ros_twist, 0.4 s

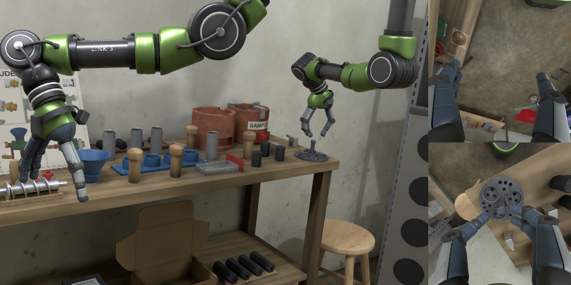R 317 -412 92, 0 0 -100, 67 74 0, 36, tips 0 -27 145, 12 26 147, -12 26 147. L 442 593 138, 0 0 -100, -100 0 0, 126, tips 0 75 145, 12 -74 147, -12 -74 147. Base. Camera -224 1122 457, 51 -82 -26, -84 -54 8

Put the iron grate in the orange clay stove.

right_twist: {linear: {x: 0.002, y: -0.002, z: -0.072}, angular: {x: 0.00, y: 0.00, z: 0.00}}
right_gripper: {position: 0.025}
right_thumb: {thumb_x: 0.000, thumb_y: 0.013, thumb_z: -0.001}
right_index: {index_x: 0.000, index_y: -0.010, index_z: -0.001}
right_middle: {middle_x: 0.000, middle_y: -0.011, middle_z: -0.001}
left_twist: {linear: {x: 0.000, y: 0.000, z: 0.000}, angular: {x: 0.00, y: 0.00, z: 0.00}}
left_gripper: {position: 0.126}
left_thumb: {thumb_x: 0.000, thumb_y: 0.000, thumb_z: 0.000}
left_index: {index_x: 0.000, index_y: 0.000, index_z: 0.000}
left_middle: {middle_x: 0.000, middle_y: 0.000, middle_z: 0.000}
cmd_vel: {linear: {x: 0.000, y: 0.000}, angular: {z: 0.000}}
